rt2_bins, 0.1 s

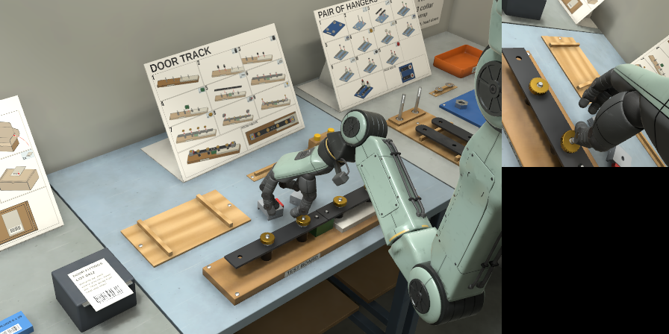R 539 37 935, 2 1 -100, 77 63 2, 29, tips 21 45 143, 31 93 150, 8 93 150, -13 48 79. Base. Camera -367 664 1812, 71 -41 -57, -48 -88 4

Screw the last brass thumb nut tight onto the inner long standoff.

0 125 126 128 128 128 128 86 128 128 128 128 128 128 128 128 128 128 128 128 128 128 128
